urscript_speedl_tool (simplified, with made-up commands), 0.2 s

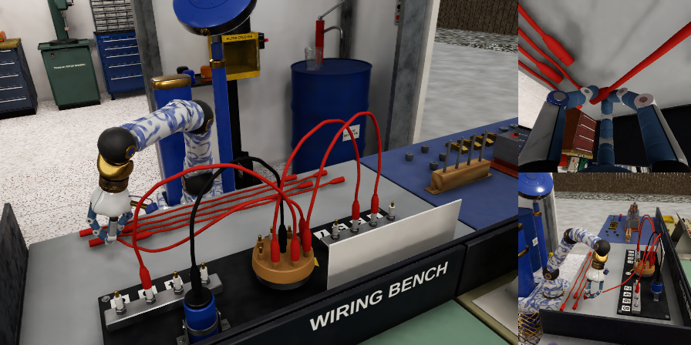R -378 531 753, -31 95 9, -55 -10 -83, 9, tips 0 -18 146, 7 8 143, -5 7 143. Base. Camera 592, -2 45 89, 100 4 0

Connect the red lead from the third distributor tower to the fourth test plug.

speedl(in_tool([0.048, 0.016, -0.122, -0.11, 0.63, 0.27]), a=5)
rq_move(255)
set_thumb([0.005, 0.007, -0.006])
set_index([0.000, 0.000, 0.000])
set_middle([0.000, 0.000, 0.000])
set_base([0.000, 0.000, 0.00])
